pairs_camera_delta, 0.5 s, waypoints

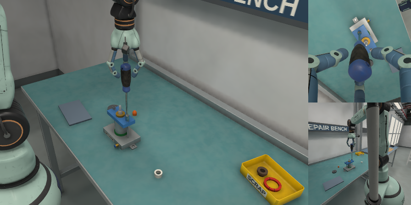R -94 -103 906, -3 83 55, -91 -25 32, 44, tips 0 -29 146, 26 15 147, -26 15 146. Base. Camera 1591, 3 -83 -55

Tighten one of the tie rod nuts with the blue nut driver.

position x=+0 y=+0 z=+0 rotation rx=+0.0 ry=+0.2 rz=+0.1 grip=-17 thumb thumb_x=+0 thumb_y=+9 thumb_z=-1 index index_x=-11 index_y=-5 index_z=-3 middle middle_x=+10 middle_y=-6 middle_z=-3
